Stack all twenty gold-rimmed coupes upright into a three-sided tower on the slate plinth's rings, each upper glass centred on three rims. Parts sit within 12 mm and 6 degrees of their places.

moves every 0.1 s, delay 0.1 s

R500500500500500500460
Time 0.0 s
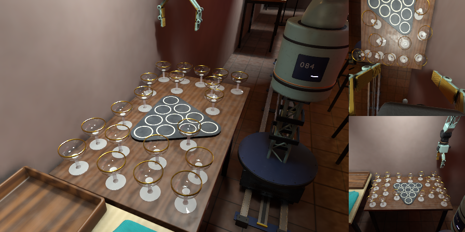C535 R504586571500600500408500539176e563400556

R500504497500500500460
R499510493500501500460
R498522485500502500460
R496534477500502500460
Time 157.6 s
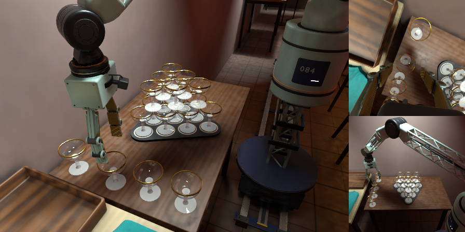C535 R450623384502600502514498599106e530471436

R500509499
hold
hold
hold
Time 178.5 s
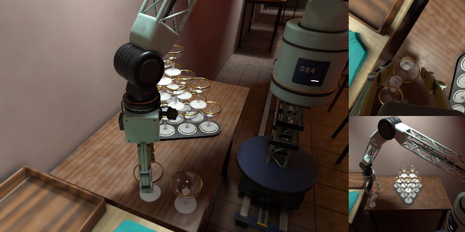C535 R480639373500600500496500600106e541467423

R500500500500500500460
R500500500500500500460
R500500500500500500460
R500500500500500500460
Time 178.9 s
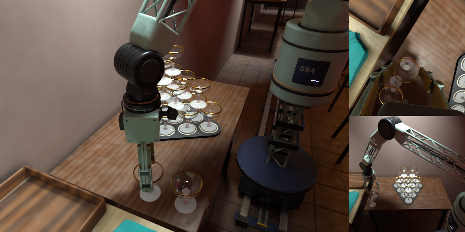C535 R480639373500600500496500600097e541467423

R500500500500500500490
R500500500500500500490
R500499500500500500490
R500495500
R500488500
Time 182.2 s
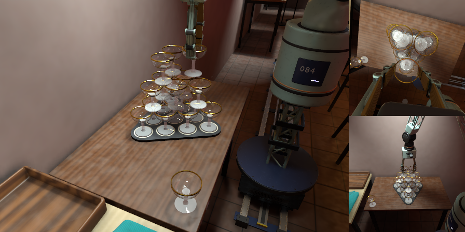C535 R517577465500600500531500595087e574391487

hold
hold
hold
hold
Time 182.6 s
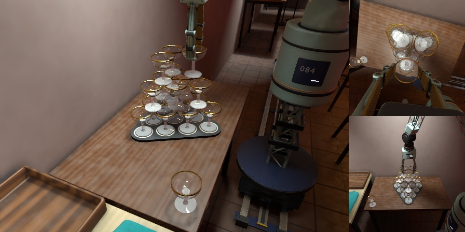C535 R517577465500600500531500595087e573391487

R497502502
R493505503
R489510505
R488512505
R490512504
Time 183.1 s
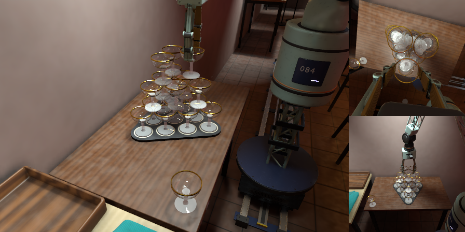C535 R514579466501600500531500595087e570393487

R493511503
R497508502
R499505501
R500502500
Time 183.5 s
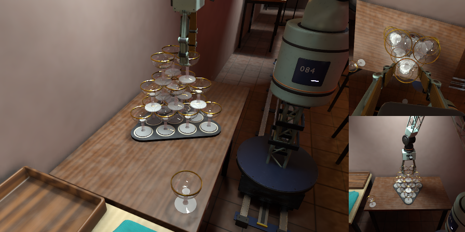C535 R511584468500600500531500595087e565397487

R500501500500500501519
hold
hold
hold
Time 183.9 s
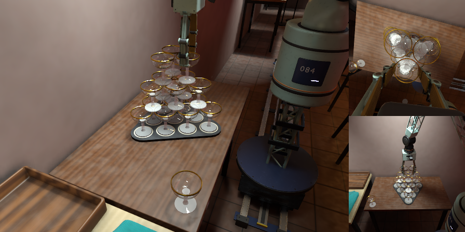C535 R511585468499600500531500595087e565397487

hold
hold
hold
hold
R500493500
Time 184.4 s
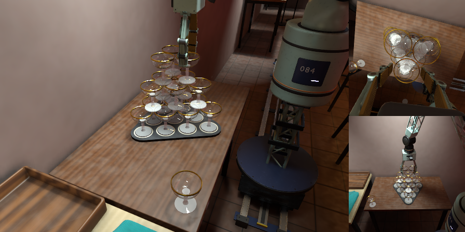C535 R511585468499600500531500595106e565397487

R500483500500500499500
R500468499
R499460495
R500465485
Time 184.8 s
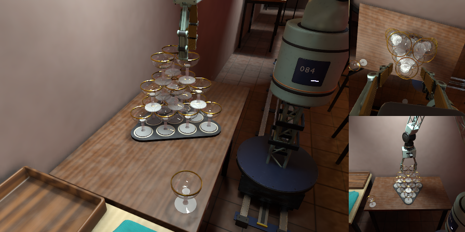C535 R511576468500600500531500595106e570393488

R499477472
R497496457
R498510448
R498521444
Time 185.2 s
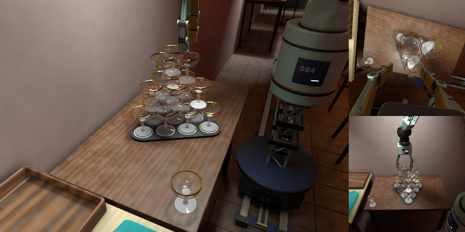C535 R511568458500600500531500595106e577389485

R498526445
R499528447
R498530447
R498530447498500501500
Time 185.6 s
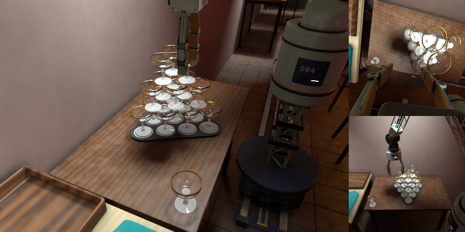C535 R510579433501600502531498595106e571398469

R498529447
R498529447
R498529448
R498530447
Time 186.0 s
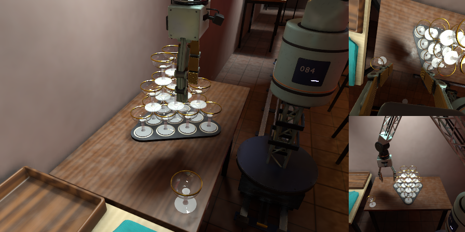C535 R509590411501600502531498595106e566410453

R499529447
R498529447
R498530447
R498530447
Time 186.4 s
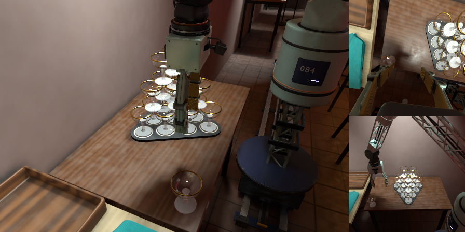C535 R509602390501600502531498595106e563423437

R498531448
R498533451
R499536457
R499537470
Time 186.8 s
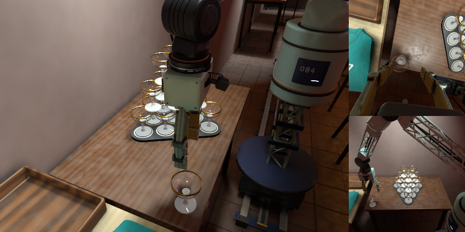C535 R508615369501600502531497595106e561438423

R499534484
R499525494
R500517499
R500508500
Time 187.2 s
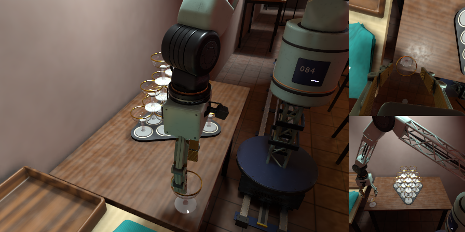C535 R508627363501600501531498595106e559450415

hold
hold
hold
R500508500
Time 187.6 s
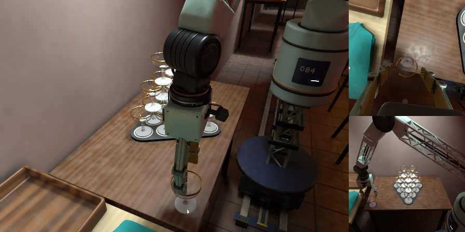C535 R508628363500600500531500595106e558450415

R500516500
R500522500
R500522500
R500517500
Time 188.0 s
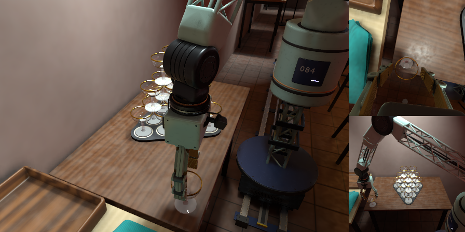C535 R508634363500600500531500595106e557454414

R500513500
hold
hold
hold
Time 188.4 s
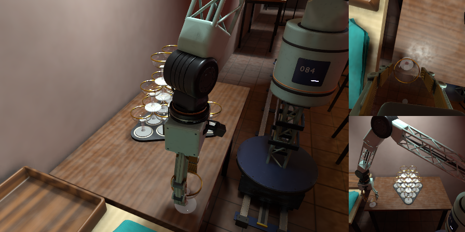C535 R508639363500600500531500595106e556458412

R500500500500500500460
R500500500500500500460
R500500500500500500460
R500500500500500500460
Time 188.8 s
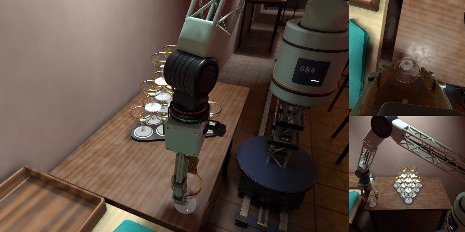C535 R508639363500600500531500595099e556458412

R500500500500500500460
R500500500500500500490
R501500500500500500490
R500495500500500500490
R500488500
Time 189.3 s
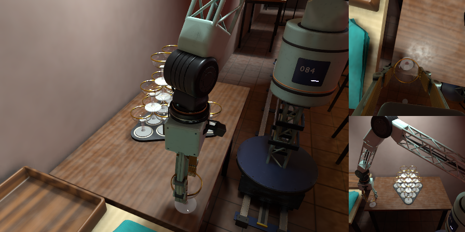C535 R508639363500600500531500595087e556458412

R500475500
R500464501
R500453503
R499446507
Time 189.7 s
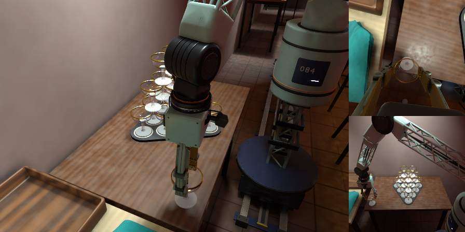C535 R508630363499600500531500595087e558451415

R499446515
R498448523
R497452531
R497455535
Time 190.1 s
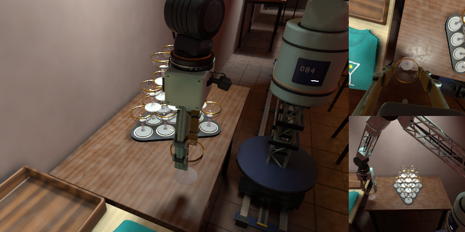C535 R508608369499600499531501595087e563434424

R497459540
R497462543
R496465546
R496467548
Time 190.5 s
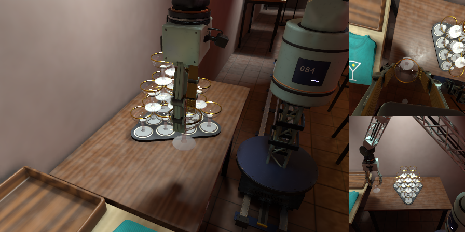C535 R506591385499600499531502595087e566419438

R496469549
R496470550
R496471551
R496472551
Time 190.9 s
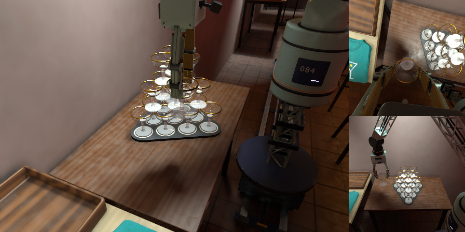C535 R505578404499600498531502595087e570407453

R496472551
R496472551
R496472551
R496472551
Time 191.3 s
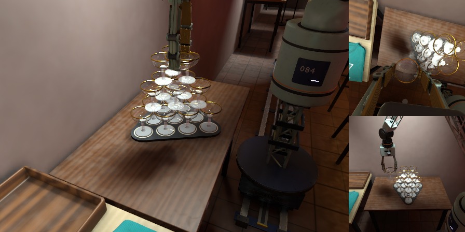C535 R503568422499600498531502595087e574397468

R496472550
R496472550
R496473551
R495474552
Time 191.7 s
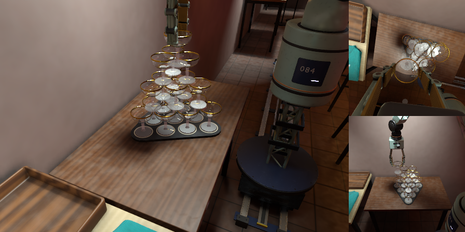C535 R501557443499600498531502595087e579389482

R495479551
R496485547
R497499537
R498510526
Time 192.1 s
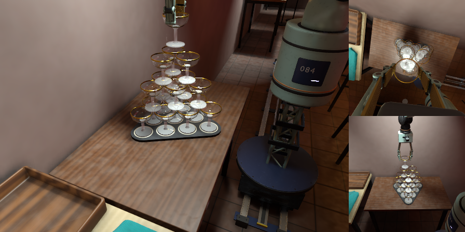C535 R499546466500600498531502595087e584384495

R498515514
R499511506
R500506501
R500502500
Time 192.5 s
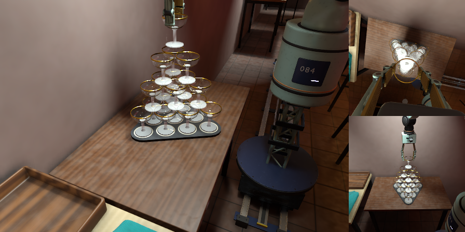C535 R499551473500600500531500595087e581385497

hold
hold
R500505500
R500511500
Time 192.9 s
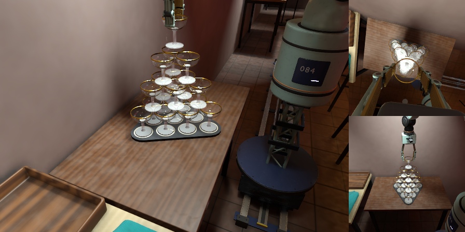C535 R499551473500600500531500595087e581385496

R500516500
R500516500
R500512500
R500507500
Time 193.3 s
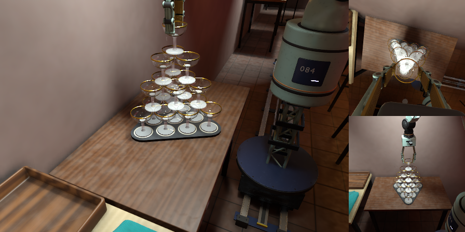C535 R499557473500600500531500595087e577387495

hold
R500501500500500500519
hold
hold
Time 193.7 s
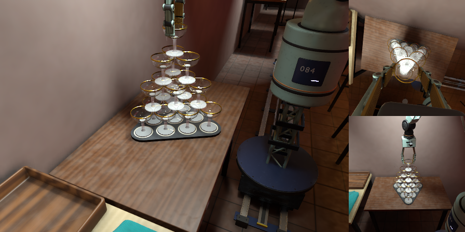C535 R499559473500600500531500595088e576388495

hold
hold
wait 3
R500495500
R501487501
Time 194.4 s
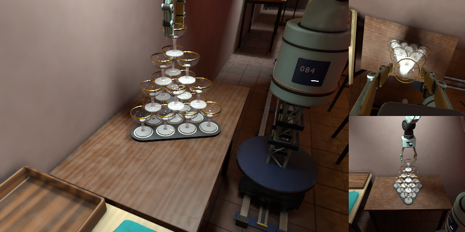C535 R499559473500600500531500595106e576388495

R504474501
R508464502500500500533
R517459505
R526461508
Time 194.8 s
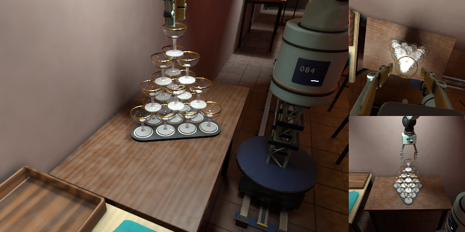C535 R500550474500600500531500595106e583384497

R537471510
R544482512500500499500
R546494512
R544501512
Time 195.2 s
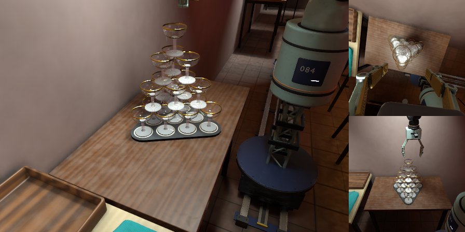C535 R511538477499600500531500595139e601375502

R537505510
R529506508
R519505506
R512504503
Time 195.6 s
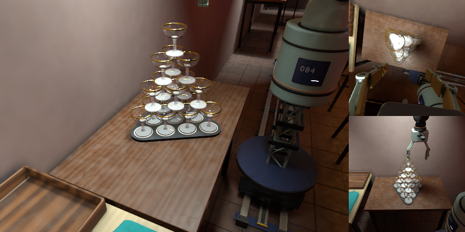C535 R529538482498600500531501595139e612371505

R505502501
hold
R500500500
hold
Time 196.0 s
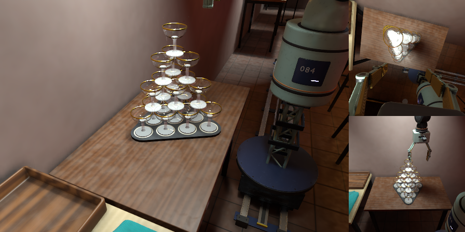C535 R532539483499600500531500595139e613371506

hold
hold
hold
hold
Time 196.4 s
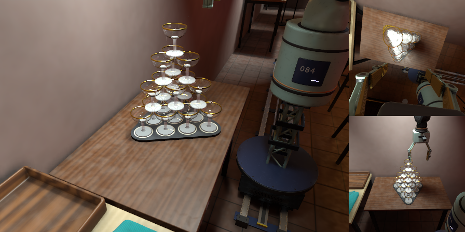C535 R532539483500600500531500595139e612371506

hold
hold
hold
hold
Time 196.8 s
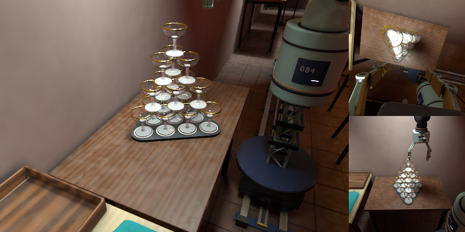C535 R532539483500600500531500595139e612371506

done
